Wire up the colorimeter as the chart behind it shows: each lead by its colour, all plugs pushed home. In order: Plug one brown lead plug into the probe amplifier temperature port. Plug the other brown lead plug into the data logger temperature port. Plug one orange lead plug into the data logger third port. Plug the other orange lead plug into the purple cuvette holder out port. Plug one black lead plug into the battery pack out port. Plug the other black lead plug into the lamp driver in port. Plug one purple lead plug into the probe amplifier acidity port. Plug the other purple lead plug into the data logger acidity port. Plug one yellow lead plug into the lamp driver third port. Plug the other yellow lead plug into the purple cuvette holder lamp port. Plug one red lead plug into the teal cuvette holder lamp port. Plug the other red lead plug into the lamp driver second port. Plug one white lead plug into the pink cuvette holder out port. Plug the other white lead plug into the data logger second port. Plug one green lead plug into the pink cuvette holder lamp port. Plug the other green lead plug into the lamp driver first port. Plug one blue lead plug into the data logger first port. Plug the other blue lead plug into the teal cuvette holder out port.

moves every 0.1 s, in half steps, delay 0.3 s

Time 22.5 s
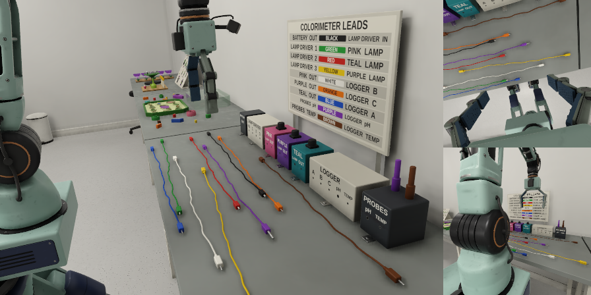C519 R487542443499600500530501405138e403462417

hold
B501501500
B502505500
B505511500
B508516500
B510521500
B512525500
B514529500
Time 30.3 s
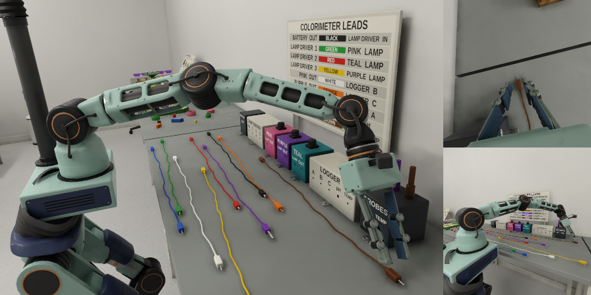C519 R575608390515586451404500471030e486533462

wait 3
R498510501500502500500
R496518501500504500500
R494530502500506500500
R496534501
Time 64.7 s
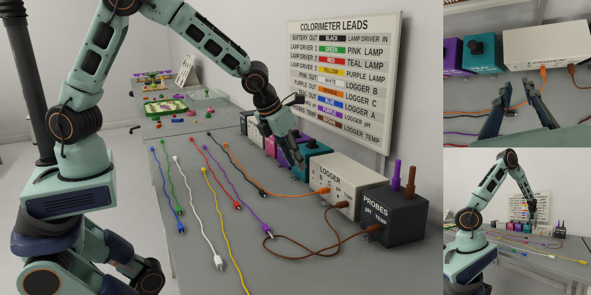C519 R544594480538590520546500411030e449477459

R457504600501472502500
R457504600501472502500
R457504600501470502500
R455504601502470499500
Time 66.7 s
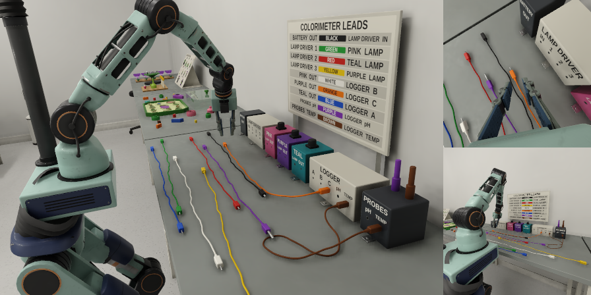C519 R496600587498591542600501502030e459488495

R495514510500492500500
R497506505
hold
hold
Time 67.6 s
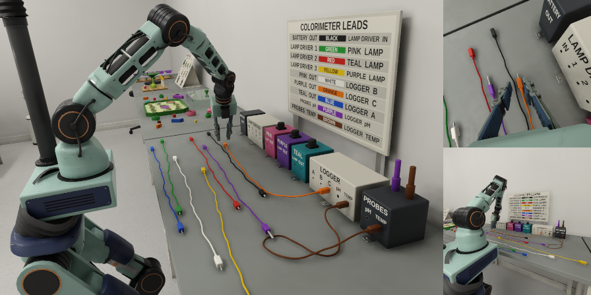C519 R493607595492591542599501517030e464496500

R502524499
R500518500
hold
hold
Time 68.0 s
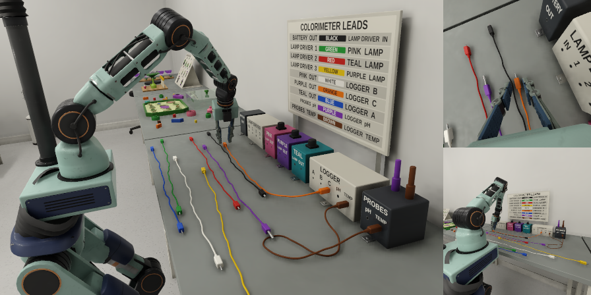C519 R494611595492591542598501518030e466499501

R500500500
R500500500500500500470
hold
hold
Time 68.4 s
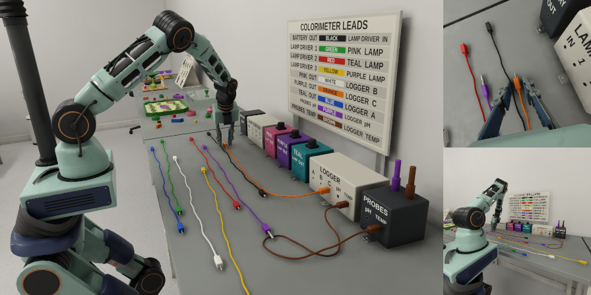C519 R494613595492591542598501518030e467500501

hold
hold
hold
hold
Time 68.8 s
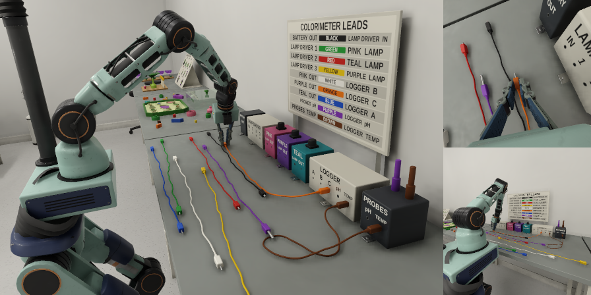C519 R494613595492591542598501518013e467500501

hold
R500490500
R502478499
R501462498500502500500
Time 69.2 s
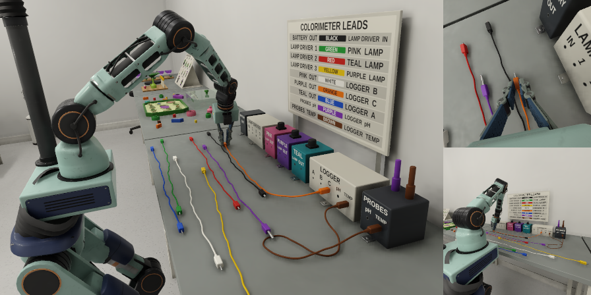C519 R494613595492591542598501518013e467500501

R504450493502504499500
R509450481500512500500
R516460468500520500500
R524476453500528500500
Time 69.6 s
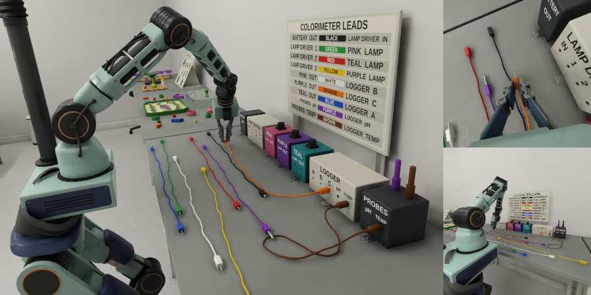C519 R494607595492590542599501517013e465497500

R527488444500534500500
R530494439500536500500
R530494439498536501500
R530494439498538501500
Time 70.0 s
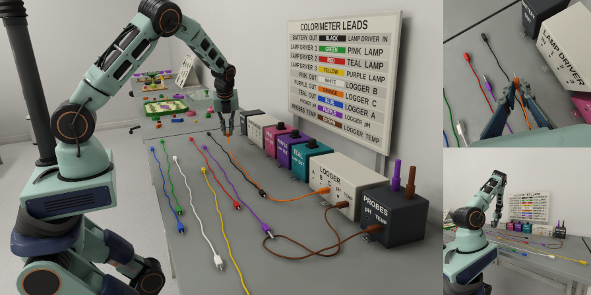C519 R498600586500590543600500499013e460489495

R530496439498538501500
R530496439498536501500
R531496437500538500500
R529496437499538498500
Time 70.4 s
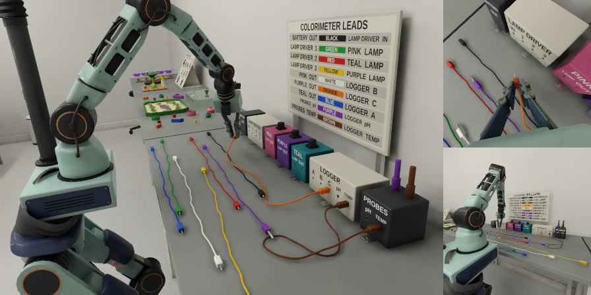C519 R505599573512591541596501471013e454482490

R530496439498538499500
R531496441498538501500
R530496439500538500500
R529494437500536500500
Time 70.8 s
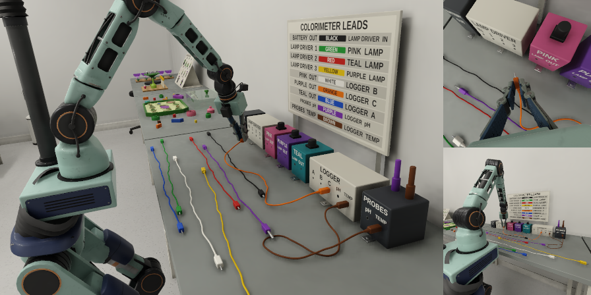C519 R512598559523591536584500445013e448477489

R528496440498536501500
R530496439498536501500
R529498442500536500500
R528504448500532500500
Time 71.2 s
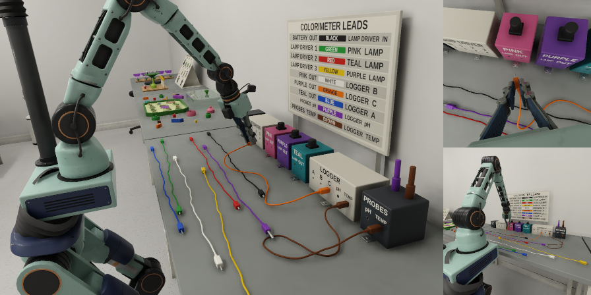C519 R518597547531591529567501426013e443474489

R527512457498528501500
R528520467498522501500
R526524474499518498500
R525524478499516498500
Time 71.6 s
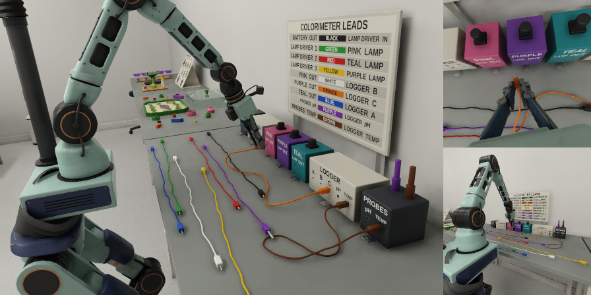C519 R524597535536591520546501411013e441474492

R521520486500512500500
R514514490500508500500
R508510491
R503504497
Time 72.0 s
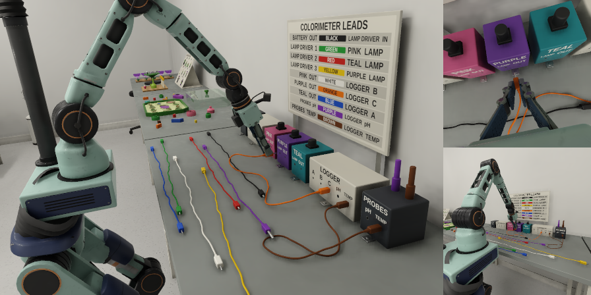C519 R531603528539591513530500405013e444477496

hold
R500500500500502500500
R500500500
hold
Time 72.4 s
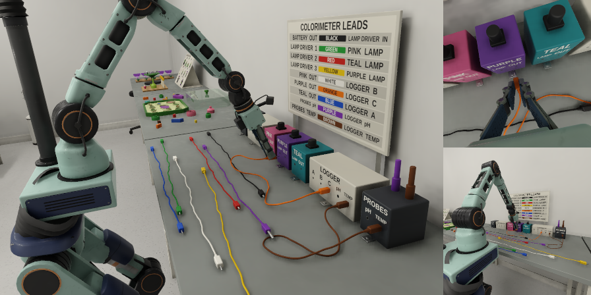C519 R532604527539591512528500404013e446478497

hold
R506500498
R511502495
R515504494
R517504495
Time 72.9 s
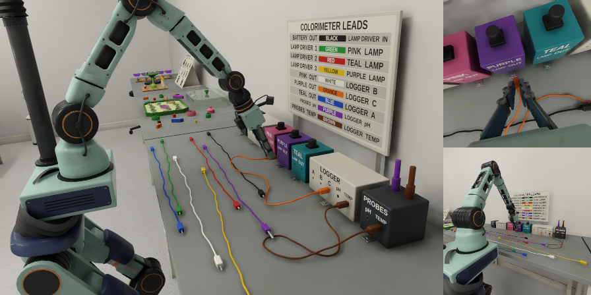C519 R532604527540591512527501404013e446478497

R518502499
R518500503
R516500504
R513500502
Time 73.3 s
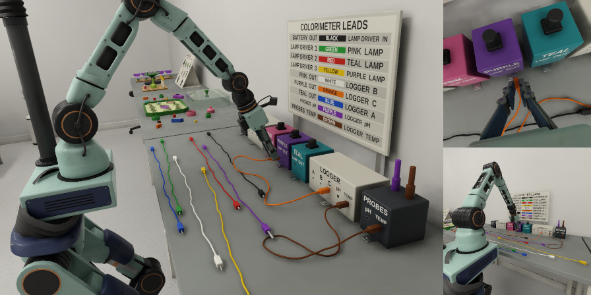C519 R535605526539591512527500404013e448480496

R511498503
hold
hold
hold
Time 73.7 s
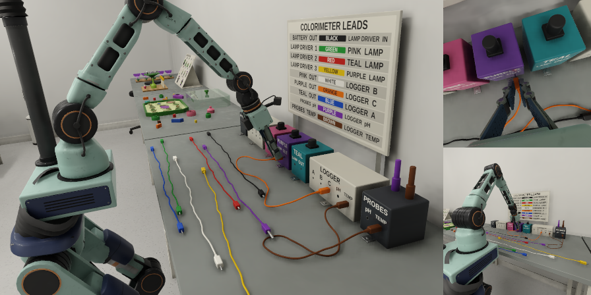C519 R538605526539591511527501404013e450481497

hold
R509498502
R514498504
R521500506
R528500509
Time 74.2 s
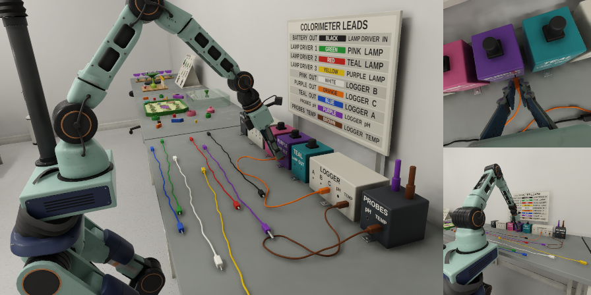C519 R539605526539591511527501404013e450481497

R531500507
R531500507
R527498507
hold
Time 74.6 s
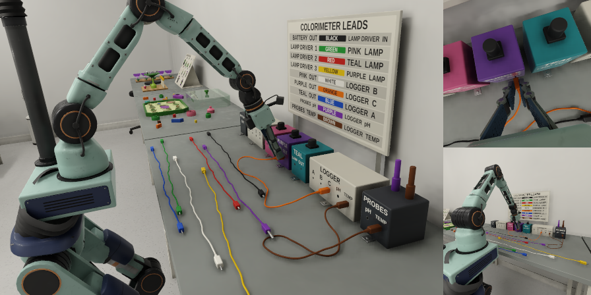C519 R540605527538592511527500404013e452483497

hold
R514498504
R502498501
R500498500502500493500
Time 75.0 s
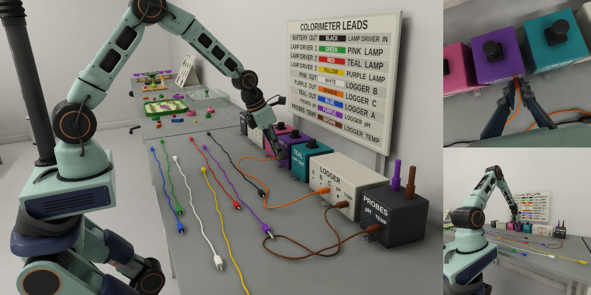C519 R540605527536592511527500404013e453483497

R500498500501500496517
hold
hold
hold
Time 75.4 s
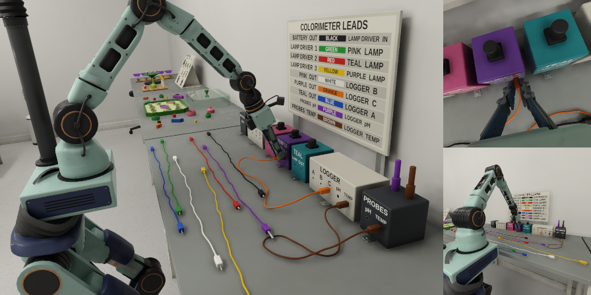C519 R540605527539591512527501404013e451482497

hold
hold
R496492499
R489482497
R479466500500498500500
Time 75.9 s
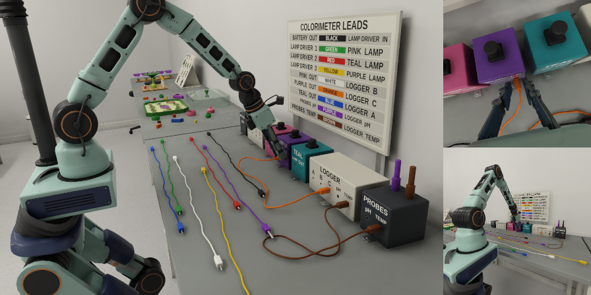C519 R540605527540591512527500404030e451482497

R473456506500496500500
R462458526502488499500
R453468547502480499500
R452484570499472498500
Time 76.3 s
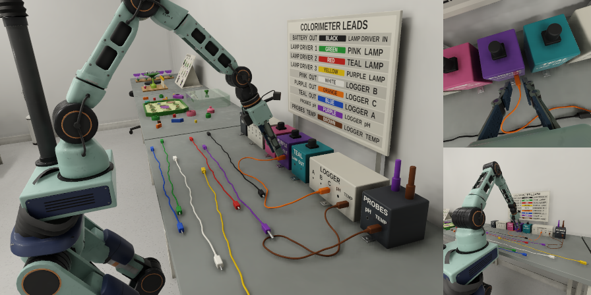C519 R538601527540591512528500404030e448479496

R449496590499466498500
R450504598501464498500
R448504601503462497500
R449506603504462499500
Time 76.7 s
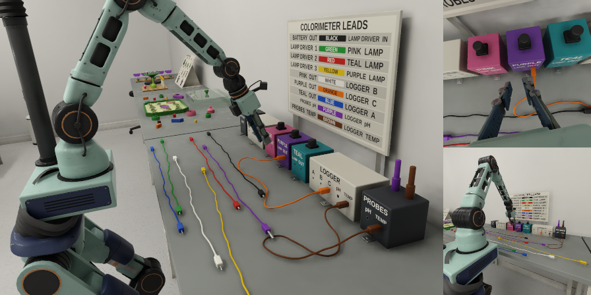C519 R527594539538590519544500410030e441474494

R450504598502462499500
R448504599502462499500
R446504599504462499500
R448504601504462499500
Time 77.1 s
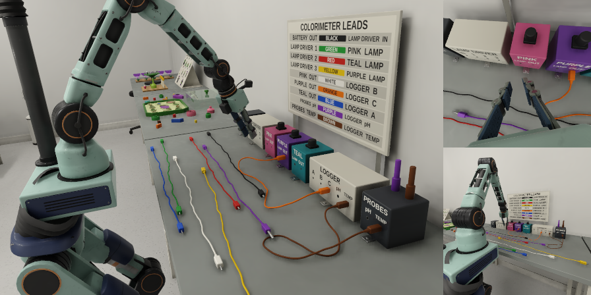C519 R517595558534589529565500424030e440475496

R448506601504462499500
R448504601504462499500
R448504599504462499500
R448504599504462499500
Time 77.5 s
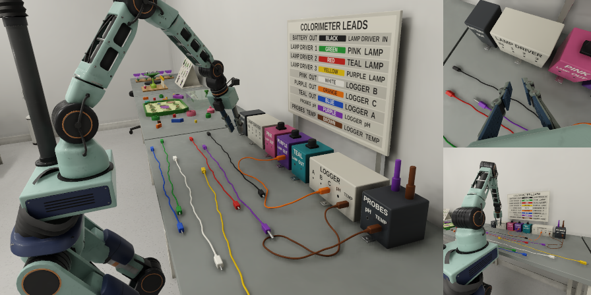C519 R505596580525589539584501446030e444478500

R449506596504462499500
R448504599504462501500
R449506596504464501500
R452508591504464499500
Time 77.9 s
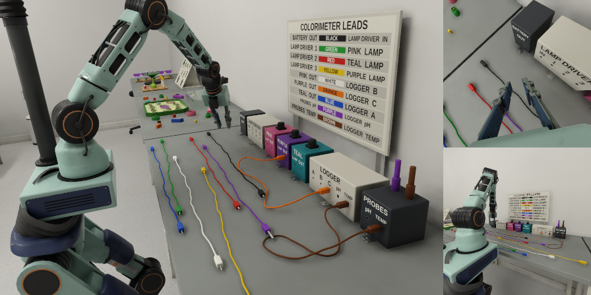C519 R494596602513588547596501472030e449485506

R455512586504464501500
R464520569504468501500
R472530552502472499500
R478532538502476499500
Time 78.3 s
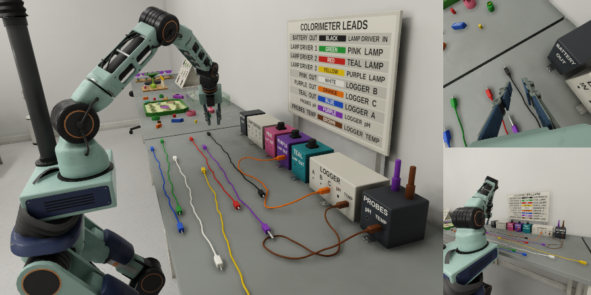C519 R481598625497586551600501504030e455496515

R485530527502480499500
R492522517502486499500
R495514510500492500500
R497506503500496500500
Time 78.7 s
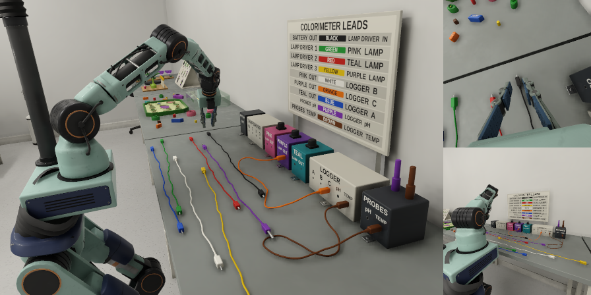C519 R475604636487586550597501524030e459508523

hold
hold
hold
hold
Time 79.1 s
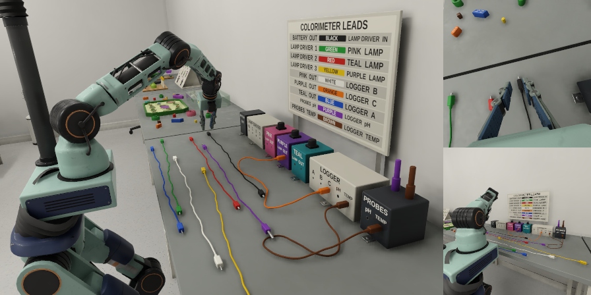C519 R474607638484586549595501530030e460514526

R505508503500504500500
R507518504500506500500
R507528502500506500500
R505534503500504500500
R502532501
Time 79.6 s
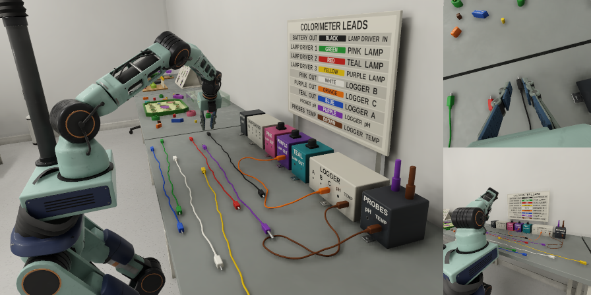C519 R474607638484585549596501529030e460514526

R502524501
R500510500
R500506500500500500490
R500506500500500500490
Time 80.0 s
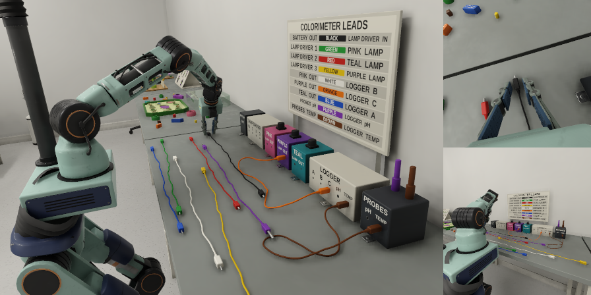C519 R475613638486586550597501526030e461517527

R500506500500500500490
R500506500500500500478
hold
hold
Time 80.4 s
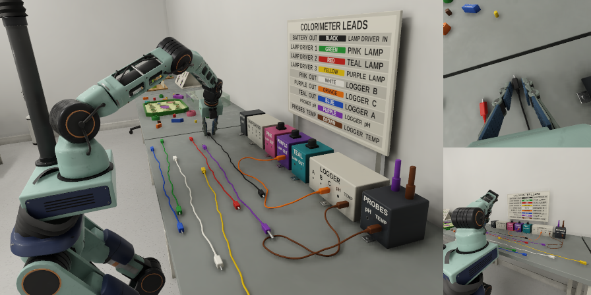C519 R476614639486585550597501526027e461518527

hold
hold
hold
hold
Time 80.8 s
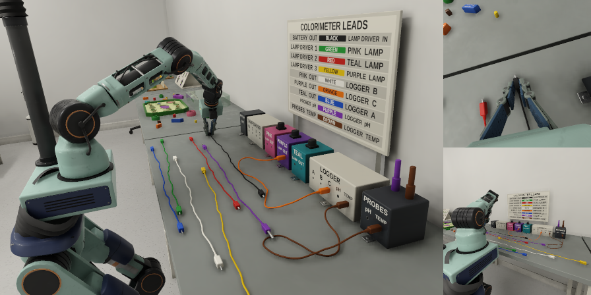C519 R476615639485585550597501526013e461518527

R501494498
R501482498
R502462499499502498500
R502448501499506498500
R506448500499512498500
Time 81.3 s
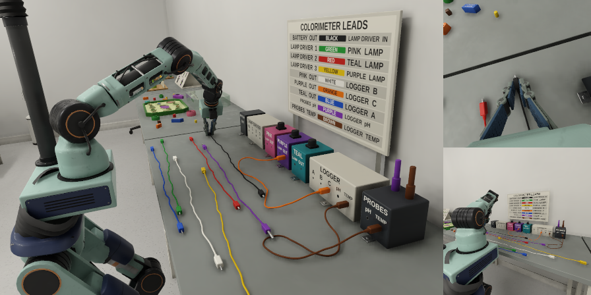C519 R476615639485585550597501526013e461518527

R510458497500520500500
R512476499500528500500
R518488497500534500500
R520494496500536500500
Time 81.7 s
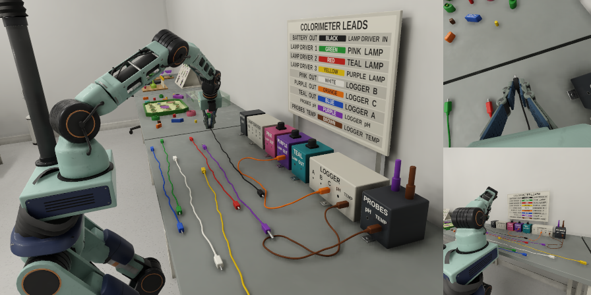C519 R477605638489586551598500521013e459511526

R522494496500538500500
R520494496499538498500
R520494496499538498500
R520494496500538500500
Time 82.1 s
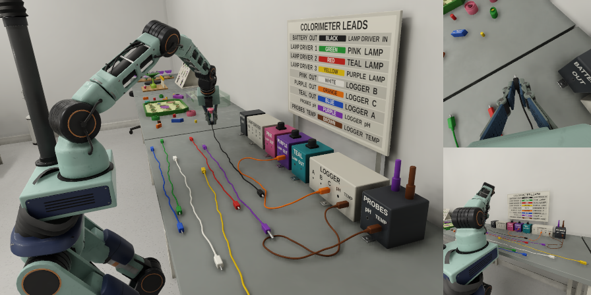C519 R480601637501586552600501497013e452504526

R519496494500538500500
R520496496500538500500
R518494497500538500500
R520494496499538498500
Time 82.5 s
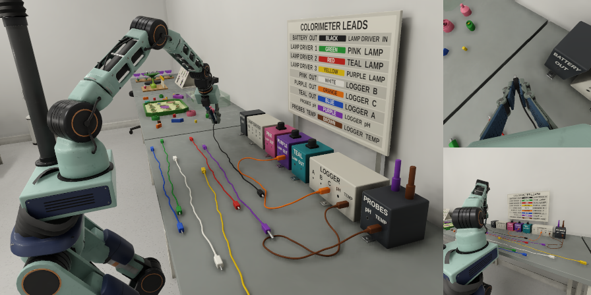C519 R485600637516586549595501469013e443499531

R519496494499538498500
R519496494500538500500
R518496497500538500500
R519496494500538500500
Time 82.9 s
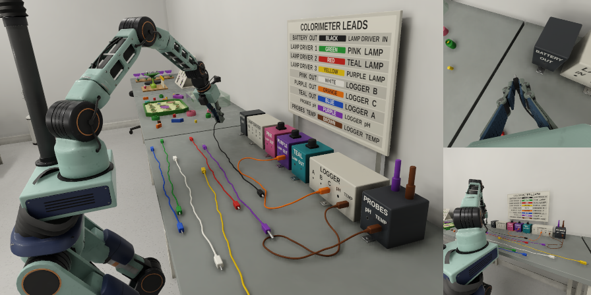C519 R489600636529586542582500443013e433499537

R519498494499538498500
R519500494499536498500
R520506496500534500500
R522514498502530499500
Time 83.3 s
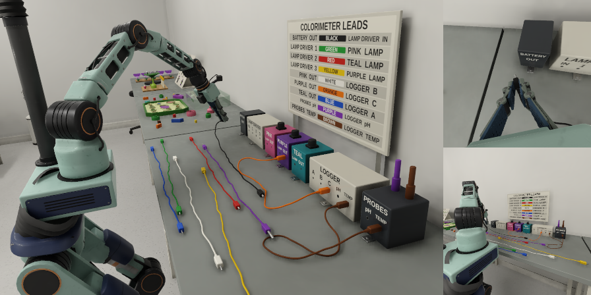C519 R493599634539586532562501422013e425502543

R523524500502524499500
R521526502500520500500
R521526502500516500500
R515520500500510500500
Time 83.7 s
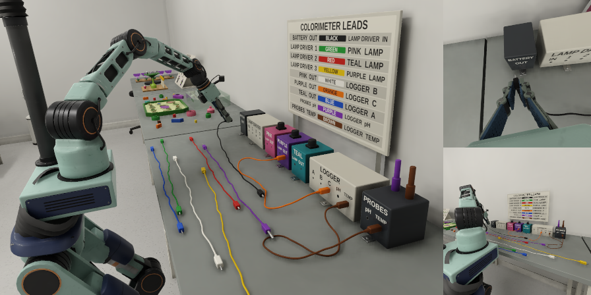C519 R497600633546586522542500409013e422510549

R508512500502506499500
hold
hold
hold
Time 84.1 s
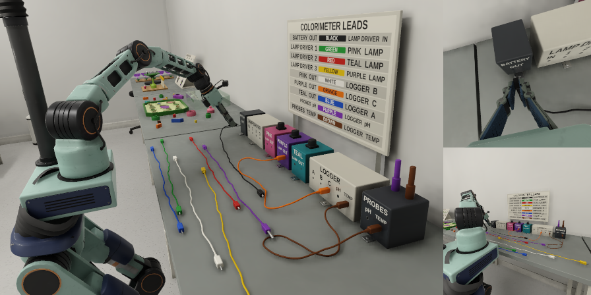C519 R502606634548586515529500404013e424519552

R504500499
R509502495
R513504494
R515504494
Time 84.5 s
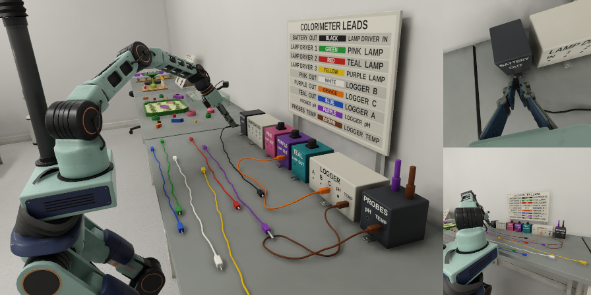C519 R503606634549586515528501404013e424519552

R516504497
R517502501
R516500504
R518500505
